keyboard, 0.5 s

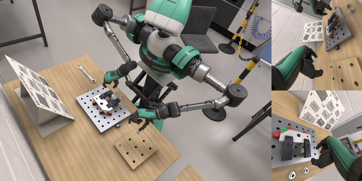R -41 854 759, -4 99 15, -99 -2 -12, 23, tips 15 21 124, 15 73 125, 7 43 74, -10 40 66, -22 39 60. L 116 820 476, -42 82 -39, 86 22 -46, 32, tips 15 -14 124, 15 -79 125, 6 -44 74, -10 -40 66, -21 -39 60. Base. Camera 970, 11 75 65, 99 -14 0

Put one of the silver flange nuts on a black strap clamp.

R> d7 f3 w8 k1 q20 l1 L> x1
